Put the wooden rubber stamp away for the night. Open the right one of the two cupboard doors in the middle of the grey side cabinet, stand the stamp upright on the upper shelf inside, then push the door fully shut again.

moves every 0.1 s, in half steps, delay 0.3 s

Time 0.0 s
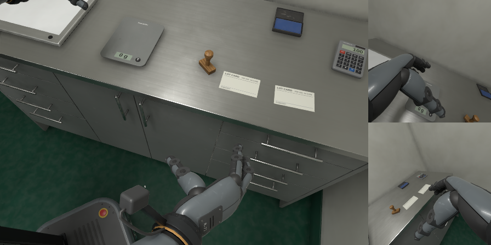C561 R515597283491556582599501510096t517487622i529606624m506607625r482607621e475613165 L445586386580557522526501403096t517513622i529394624m506393625r482393621e331590363

hold
R500506500 L500506500
R500518500e500518500 L500518500e500518500
R500534500e500536500 L500536500e500536500
R500546500e499544498 L500546500e499544498
R500550500e496544498 L500550500e497544497
R500546500e497542500 L500546500e499542498
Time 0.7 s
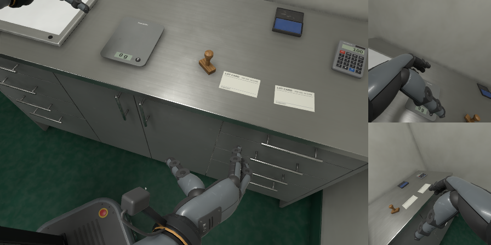C561 R515601283491556582599501510096t517487622i529606624m506607625r482607621e475617165 L445591386580557522526501403096t517513622i529394624m506393625r482393621e330594362

R500536500e501540502 L500536500e501540502
R500518500e508528503 L500516500e504528505
hold
hold
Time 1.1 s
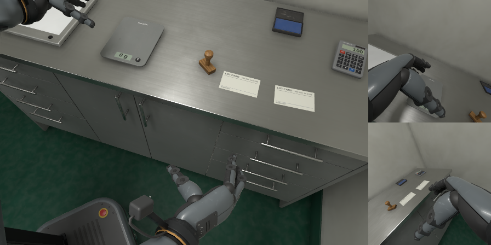C561 R515611283491556582599501510096t517487622i529606624m506607625r482607621e474626165 L445600387580557522526501403096t517513622i529394623m506393625r482393621e330603362

hold
L499502498
hold
hold
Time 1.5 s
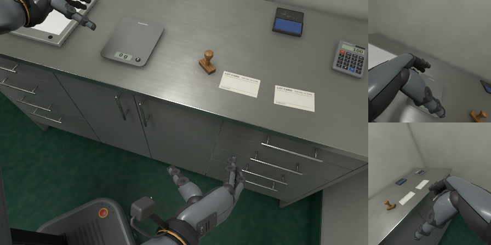C561 R515612283491556582599501510096t517487622i529606624m506607625r482607621e475628165 L445601387580557522526501403096t517513622i529394624m506393625r482393621e331605363

R497500503504500505500
R491500505508500512500e500500500
R487498509512500516500e500498500
R483498514515502524500e502498499
R479498518520502533500e501500502
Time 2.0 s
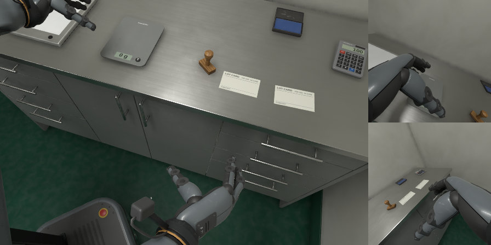C561 R515612284490554583599503510096t517487622i529606623m506607625r482607621e475628165 L445601386580557522526501403096t517513622i529394623m506393625r482393621e331605363

R474498519524502540500e500500500
R472496519525504547500e500500500
R470494520527506556500e501500502
R470492520529506562500e501500502
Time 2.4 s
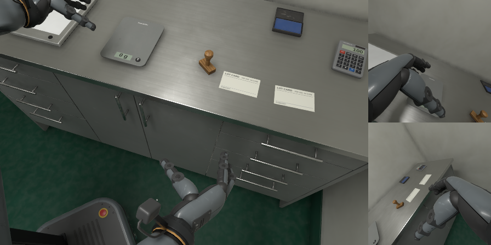C561 R510611287481540590597522511096t517487622i529606623m506607625r482607621e475628165 L445601387580557522526501403096t517513622i529394624m506393625r482393621e331605363

R471494522530508569500e500500500
R474494519530510577500e500500500
R476492518529510586500e500500500
R477494517527510593500e502500499
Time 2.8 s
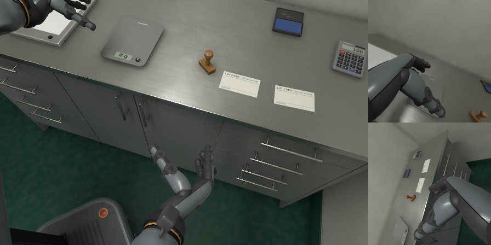C561 R503608292474510596579559515096t517487622i529606623m506607625r482607621e475628165 L445601386580557522526501403096t517513622i529394624m506393625r482393621e331605363

R482498516525512597500e500500500
R486502512523514604500e498502501
R491506511519514611500e498502501
R494510511515514616500e501502502
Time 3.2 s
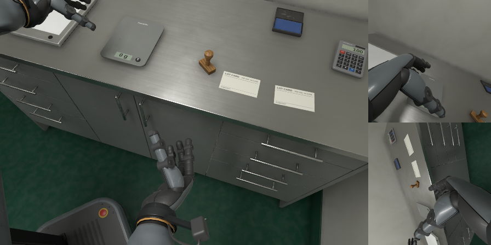C561 R499606296488476596529592526096t517487622i529606623m506607625r482607621e476628166 L445601386580557522526501403096t517513622i529394624m506393625r482393621e331605363

R495514510514514617500e501500502
R495520510510514618500e500502500
R498524510506514621500e500502503
R497526508505514622500e498502501
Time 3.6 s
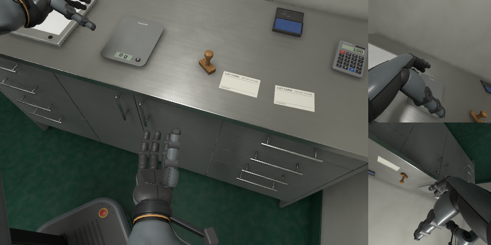C561 R498607298525469592455580539096t517487622i529606623m506607625r482607621e476628166 L445601386580557522526501403096t517513622i529394624m506393625r482393621e331605363

R498530507503514624500
R498532507501514621500
R498532507501512621500
R497532505500512616500
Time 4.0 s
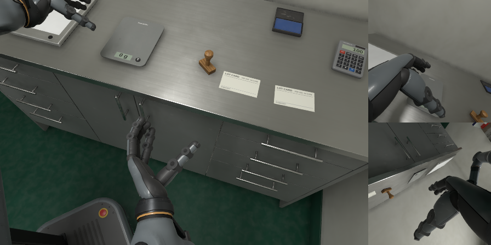C561 R498613300550502586414513550096t517487622i529606623m506607625r482607621e476628166 L445601387580557522526501403096t517513622i529394624m506393625r482393621e331605363

R498532504498512615500
R501530504499514609500
R502530506499514603500e498506501
R504528505498514596500e497508503
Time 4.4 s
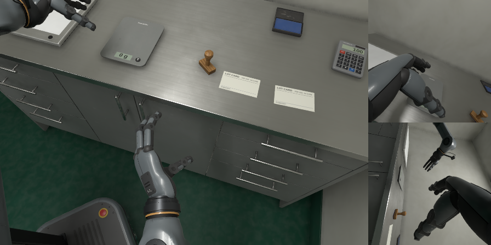C561 R498622301537545582441444558096t517487622i529606623m506607625r482607621e476628166 L445601387580557522526501403096t517513622i529394624m506393625r482393621e331605363

R505528503499514591500
R507528502499514585500
R508526501498512578500
R508524501499512567500
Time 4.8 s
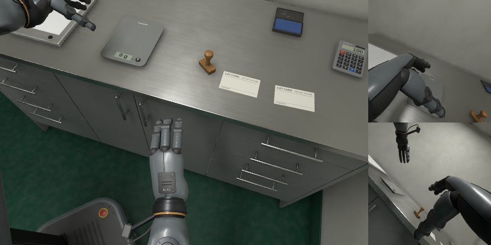C561 R497628302502562579502421562096t517487622i529606623m506607625r482607621e476628166 L445601387580557522526501403096t517513622i529394624m506393625r482393621e331605363

R508524501498512559500
R508520501499512551500
R508516501498510541500
R506514500500508531500
